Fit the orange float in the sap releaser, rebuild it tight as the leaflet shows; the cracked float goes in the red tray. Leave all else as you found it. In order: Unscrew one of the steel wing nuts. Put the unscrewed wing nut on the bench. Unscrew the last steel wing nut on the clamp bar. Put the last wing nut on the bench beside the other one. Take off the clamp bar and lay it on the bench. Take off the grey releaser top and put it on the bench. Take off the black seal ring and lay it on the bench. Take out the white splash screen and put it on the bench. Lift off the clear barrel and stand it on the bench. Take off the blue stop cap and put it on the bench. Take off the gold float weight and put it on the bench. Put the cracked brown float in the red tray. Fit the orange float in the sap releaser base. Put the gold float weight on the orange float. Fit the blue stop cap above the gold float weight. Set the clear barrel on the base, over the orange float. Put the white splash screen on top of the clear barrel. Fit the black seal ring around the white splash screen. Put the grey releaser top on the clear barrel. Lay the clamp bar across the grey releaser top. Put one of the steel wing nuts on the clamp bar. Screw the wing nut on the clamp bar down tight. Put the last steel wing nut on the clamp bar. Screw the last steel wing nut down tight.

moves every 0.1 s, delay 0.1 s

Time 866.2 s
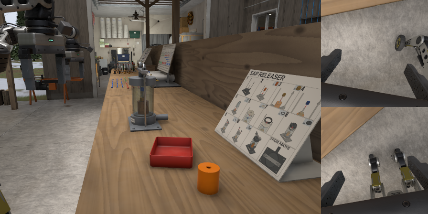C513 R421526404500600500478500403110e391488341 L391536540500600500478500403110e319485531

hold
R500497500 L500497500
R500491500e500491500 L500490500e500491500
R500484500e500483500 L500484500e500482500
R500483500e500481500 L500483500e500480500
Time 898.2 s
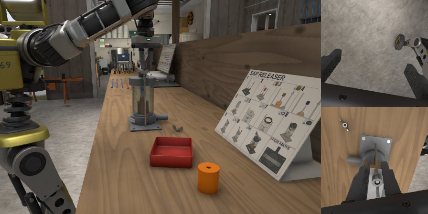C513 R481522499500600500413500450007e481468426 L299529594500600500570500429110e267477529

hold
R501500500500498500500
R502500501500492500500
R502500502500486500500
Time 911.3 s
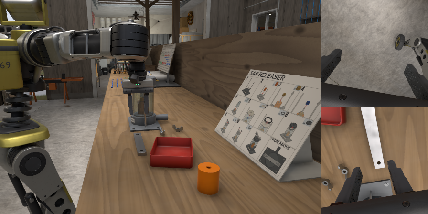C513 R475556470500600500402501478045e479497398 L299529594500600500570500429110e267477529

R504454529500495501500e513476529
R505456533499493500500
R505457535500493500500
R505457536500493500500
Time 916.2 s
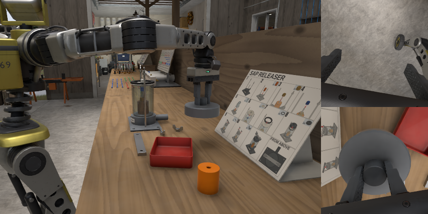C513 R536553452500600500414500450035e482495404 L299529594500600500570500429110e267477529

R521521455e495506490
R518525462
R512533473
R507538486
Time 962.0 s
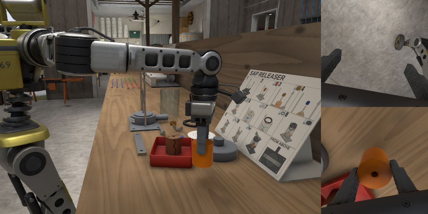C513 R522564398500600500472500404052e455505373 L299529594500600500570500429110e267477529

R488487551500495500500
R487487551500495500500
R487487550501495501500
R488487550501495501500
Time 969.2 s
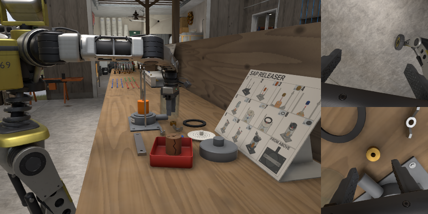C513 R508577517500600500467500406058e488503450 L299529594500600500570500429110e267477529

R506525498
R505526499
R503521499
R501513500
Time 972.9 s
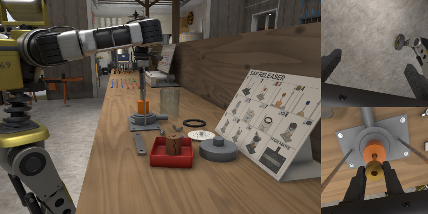C513 R475548524500600500518500402029e487490453 L299529594500600500570500429110e267477529

R501524500
R500523500
R500519500
R500513500
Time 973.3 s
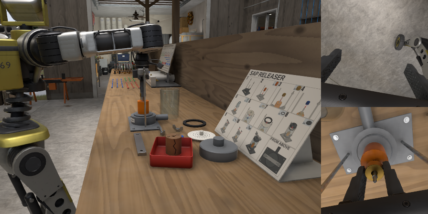C513 R475557524500600500518500402029e487494453 L299529594500600500570500429110e267477529

R500509500
R500505500
hold
hold
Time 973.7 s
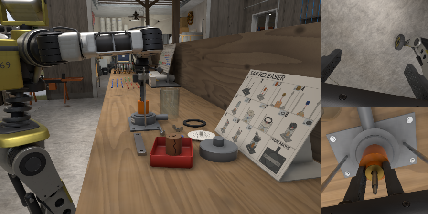C513 R475560524500600500518500402029e487495453 L299529594500600500570500429110e267477529

R500501500500500500516
hold
hold
hold
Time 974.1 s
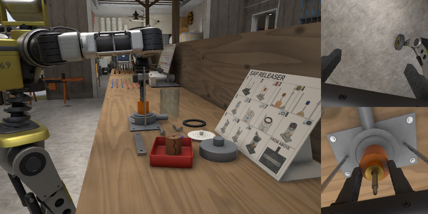C513 R475561524500600500518500402045e487495453 L299529594500600500570500429110e267477529

R500495500
R500486500
R500473500
R501461500
R508460501
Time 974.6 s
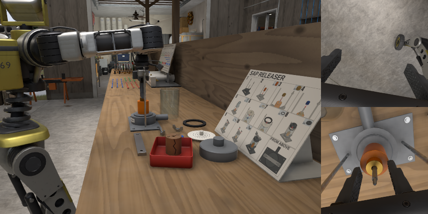C513 R475552524500600500518500402045e487491453 L299529594500600500570500429110e267477529

R519469503
R530483501500500500505
R537495496e501498494
R536502483e503499483
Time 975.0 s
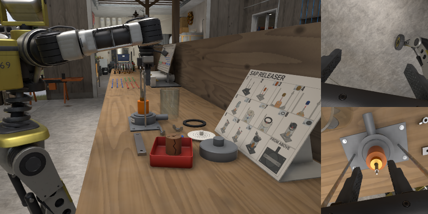C513 R484541524500600500518500402050e487488451 L299529594500600500570500429110e267477529

R528505466
R521507455
R519508451
R519508450
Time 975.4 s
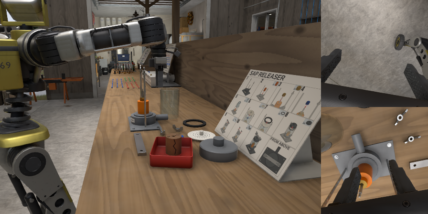C513 R496543509500600501518501402050e489490434 L299529594500600500570500429110e267478529

R519508451
R518508451
R518509452
R517512456
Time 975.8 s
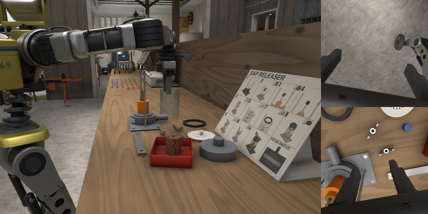C513 R505547487500600501518501402050e486494415 L299529594500600500570500429110e267478529

R515517461
R513524468
R510530475
R507536482e496506492
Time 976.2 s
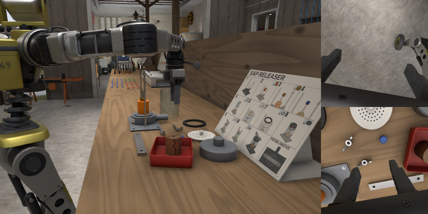C513 R511556471500600501518500402050e482498404 L299529594500600500570500429110e267478529

R504540489e499505497
R502537495
R501529498
R500518500
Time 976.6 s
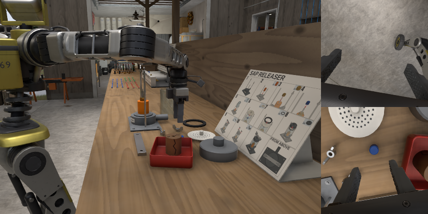C513 R513572467500600500518500402050e482501404 L299529594500600500570500429110e267477529

hold
R500501500
hold
hold
R504509501
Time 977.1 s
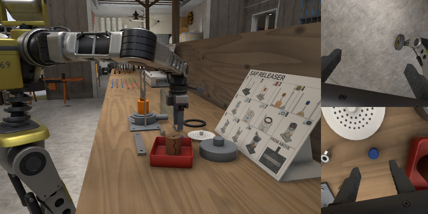C513 R513575467500600500518500402050e482501404 L299529594500600500570500429110e267477529

R508520501
R507526501
R505526501
R503520500
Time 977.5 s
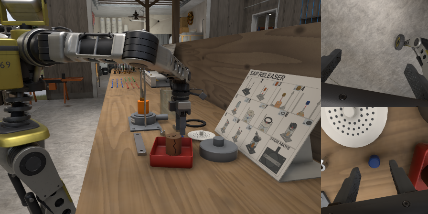C513 R515584468500600500518500402050e484504408 L299529594500600500570500429110e267477529

R501513500
R500506500
hold
R500500500
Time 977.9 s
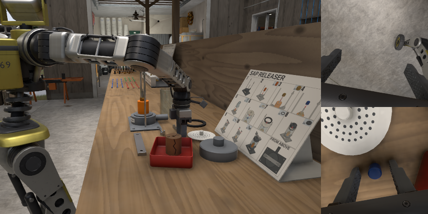C513 R516588468500600500518500402050e484505409 L299529594500600500570500429110e267477529

R500500500500500500460
R500500500500500500460
R500500500500500500470
hold
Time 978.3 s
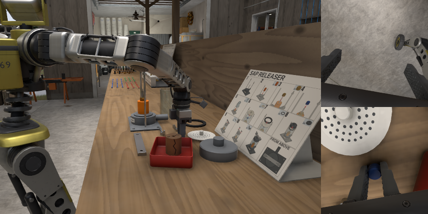C513 R516589468500600500518500402021e484505409 L299529594500600500570500429110e267477529

R500498500
R500490500
R500478500
R499464502
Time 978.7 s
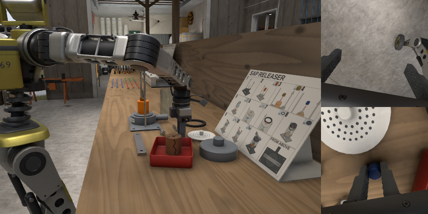C513 R516584467500600500518500402021e484504408 L299529594500600500570500429110e267477529

R498454505
R495453510
R493456516e502487507
R490460524e505486513
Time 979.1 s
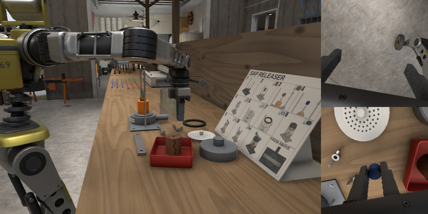C513 R514564472500600501518501402021e483499407 L299529594500600500570500429110e267477529

R487465530
R484470537
R482473542
R480474545
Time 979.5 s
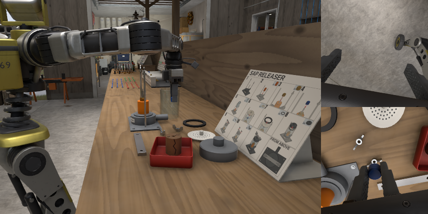C513 R507550487500600500518500402021e487494418 L299529594500600500570500429110e267477529

R479476546
R480476546e503484541
R480475546
R480475546
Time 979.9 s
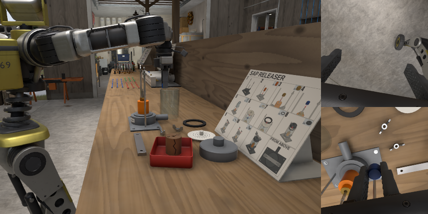C513 R498539507500600500518500402021e488487436 L299529594500600500570500429110e267477529

R479477545
R475479539
R470484529
R464494513
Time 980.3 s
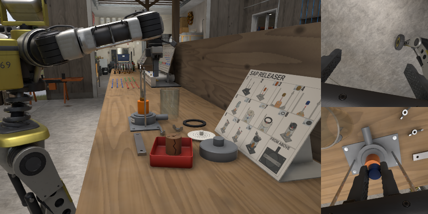C513 R487530524500600500518500402021e486483452 L299529594500600500570500429110e267477529

R462506500
R473520496
R487531497e502508500
R496531499e502510500
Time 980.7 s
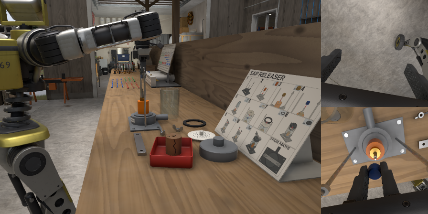C513 R475537524500600500518500402021e486484452 L299529594500600500570500429110e267477529

R499523500
R500513500
hold
hold
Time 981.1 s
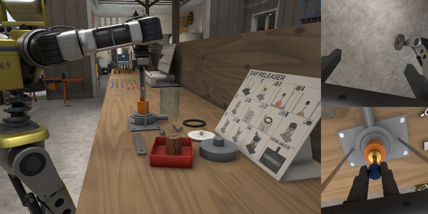C513 R475544524500600500518500402021e486487452 L299529594500600500570500429110e267478529

hold
R501505499
R501509499
R501511499
R500511500
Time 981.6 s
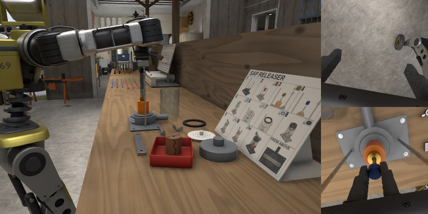C513 R475547524500600500518500402021e487489452 L299529594500600500570500429110e267478529

R500511500
R500510500
R500510499
R500509499
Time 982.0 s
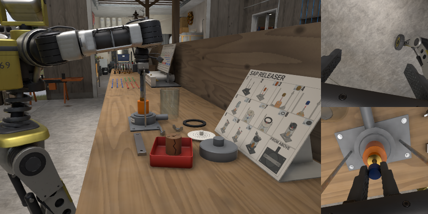C513 R475549524501600501518501402021e487490452 L298529593500600500570500429110e267477529

R500504499
R500499499
R500497499
hold
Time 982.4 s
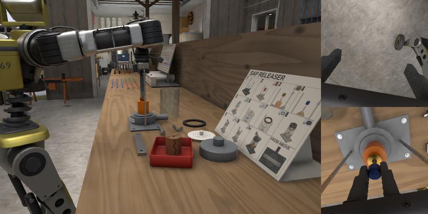C513 R475549524500600501518501402021e487490452 L299529594500600500570500429110e267478529

hold
R500500500500500500500
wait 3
R500500499500500500516
hold
hold
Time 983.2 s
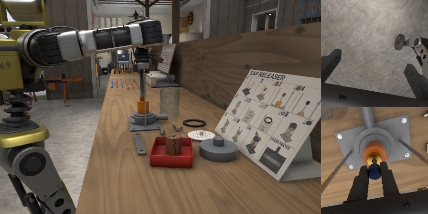C513 R475549523500600501518501402037e487490452 L299529594500600500570500429110e267478529

hold
R500496500
R500486500499500500500
R501480501499501500500
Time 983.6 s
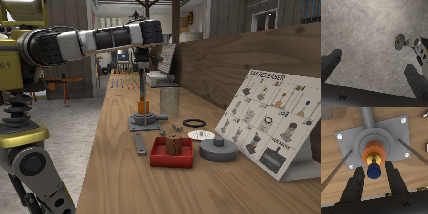C513 R475546523500600500518500402037e487489452 L299529594500600500570500429110e267478529

R503482505500505500500
R507489508500509500500
R510496511500514500500
R512500514500517500500
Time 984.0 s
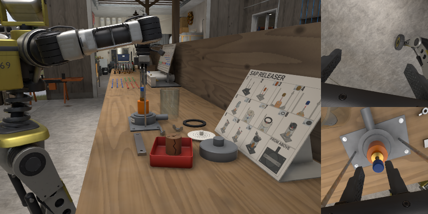C513 R478541527500600500505500400037e486486455 L299529594500600500570500429110e267478529

R512501515500518500500
R512502515500518500500
R513502515500518500500
R513501514500518500500
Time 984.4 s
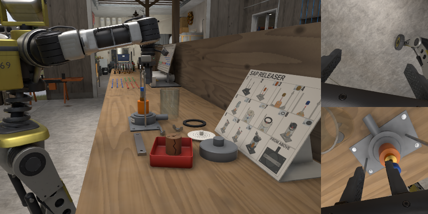C513 R483541533500600499477499403037e484487461 L299529594500600500570500429110e267478529

R513501514500518499500
R513501515501518499500
R513501515501518500500
R513501515500518500500
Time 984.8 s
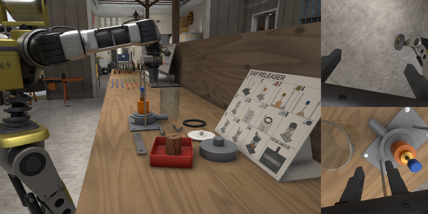C513 R489542540500600500451500413037e481488468 L299529594500600500570500429110e267478529

R512501515500518499500
R512501515500518499500
R512501514500517500500
R510503511501514500500
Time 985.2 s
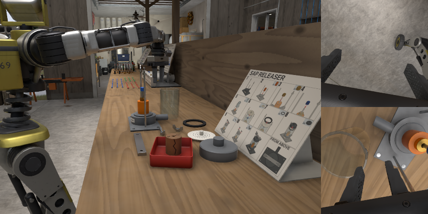C513 R494542546500600499429499429037e476489477 L299529594500600500570500429110e267478529

R506508506501508499500
R503510503500503499500
R501506501500501500500
hold
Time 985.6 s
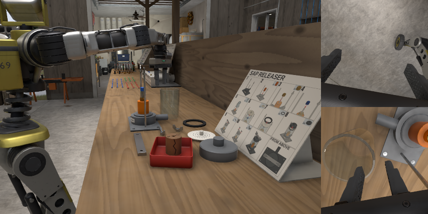C513 R496545548500600500424500435037e475491479 L299529594500600500570500429110e267478529

hold
R502506496
R505512493
R505518493
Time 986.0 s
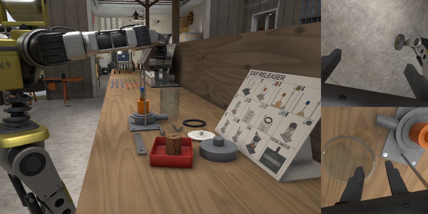C513 R497548546500600500424500435037e477492477 L299529594500600500570500429110e267478529

R503520495
R501520498
R501518500
R500514500
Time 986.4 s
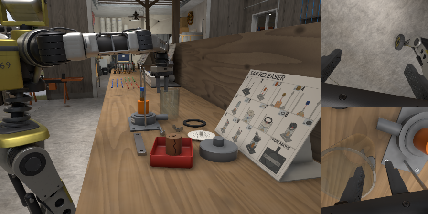C513 R498556545500600500424500435037e478496476 L299529594500600500570500429110e267478529

R500510500
hold
R500502500
R500500500500500500463
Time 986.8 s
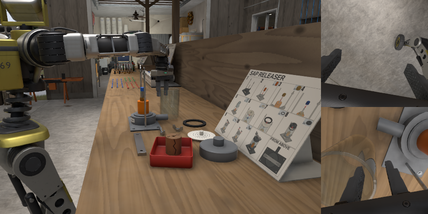C513 R498559545500600500424500435037e478498476 L299529594500600500570500429110e267478529

hold
hold
hold
R500498500
R500490500
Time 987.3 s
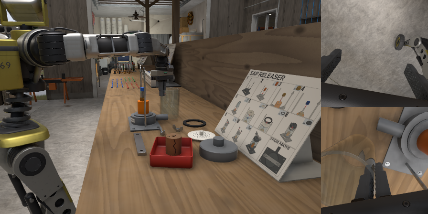C513 R498559545500600500424500435005e478498476 L299529594500600500570500429110e267478529

R499478499
R497464497
R495454493
R492451488e504471484
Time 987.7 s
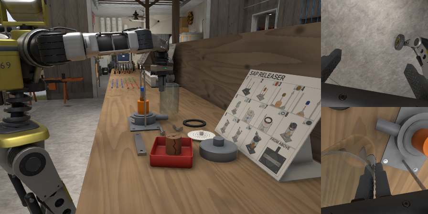C513 R497548544500600500424499435005e478491474 L299529594500600500570500429110e267478529

R488453482
R484456477
R482458473
R480459471
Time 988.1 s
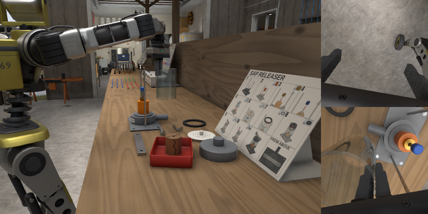C513 R491528535500600500424500435005e481479463 L299529594500600500570500429110e267478529

R479459470
R478460471
R476463473
R468474478
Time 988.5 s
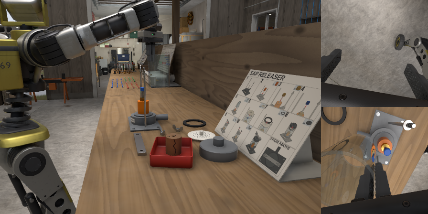C513 R482511522500600500424500435005e482472451 L299529594500600500570500429110e267478529

R462487484e497488486
R465503490
R474517495
R486531498
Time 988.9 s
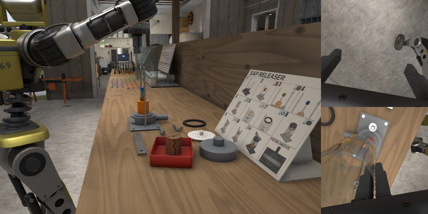C513 R467508516500600500424500435005e482470447 L298529594500600500570500429110e267478529

R495539499
R499543500
R500543500
R500543500
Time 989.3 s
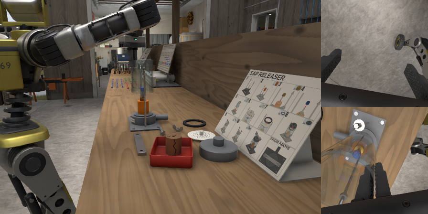C513 R465525516500600500424499435005e485478446 L299529594500600500570500429110e267478529

R500540500e504514500
R500532500
R500522500
R500511500
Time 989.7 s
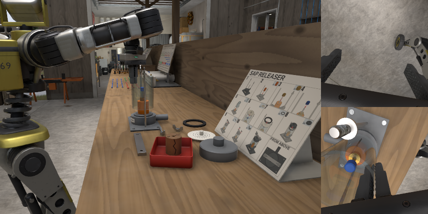C513 R465541516500600500424499435005e487483447 L299529594500600500570500429110e267478529

hold
R500499500
hold
R500500500
R500503500
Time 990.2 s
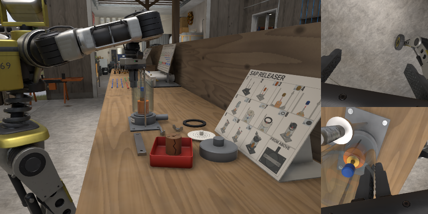C513 R465544516500600500424499435005e487484447 L299529594500600500570500429110e267478529

R500507501
R500509501
R500509501501500499500
R500505500
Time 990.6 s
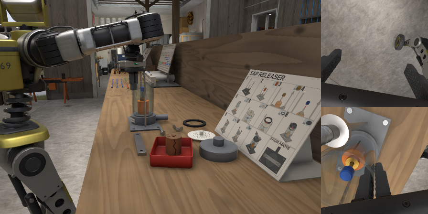C513 R465547516500600500424500435005e487486447 L299529594500600500570500429110e267478529

hold
hold
R500501500500500500515
hold
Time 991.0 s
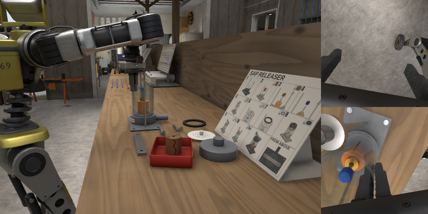C513 R465548516500600500424500435019e487486447 L299529594500600500570500429110e267478529

hold
hold
R500498500
R500490500
R501480500
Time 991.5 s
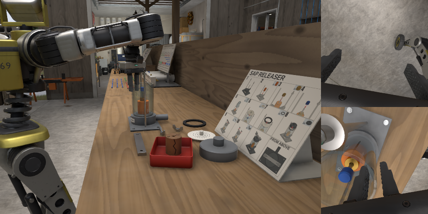C513 R465546516500600500424500435020e487485447 L299529594500600500570500429110e267478529

R503470500
R508465501
R520472504
R534484506500500500523
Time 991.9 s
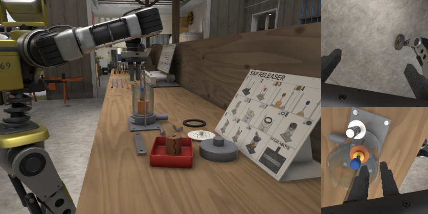C513 R470533517500600500424500435020e486481446 L298529594500600500570500429110e267478529

R544495505e500499500
R547502502
R546507495
R543512485
